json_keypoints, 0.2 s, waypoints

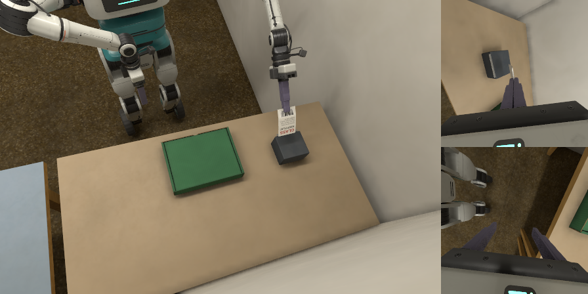R 359 -80 949, 5 0 -100, 100 1 5, 100. L 716 405 1068, 78 -11 -62, 61 -9 79, 0. Base. Camera 1084 -145 1959, -33 25 -91, 42 90 10
{"right": {"points": [352.4, -80.2, 1069.3, 298.8, -80.9, 946.4, 418.3, -79.6, 952.5]}, "left": {"points": [622.1, 417.8, 1142.2, 721.7, 403.7, 1076.0, 709.4, 405.5, 1060.1]}, "base": [0.0, 0.0, 0.000]}

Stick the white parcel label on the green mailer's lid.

{"right": {"points": [352.7, -80.1, 1069.2, 299.1, -80.8, 946.3, 418.6, -79.5, 952.4]}, "left": {"points": [632.9, 367.2, 1157.1, 733.3, 353.2, 1092.0, 721.2, 354.9, 1076.1]}, "base": [-0.3, -0.1, 0.000]}
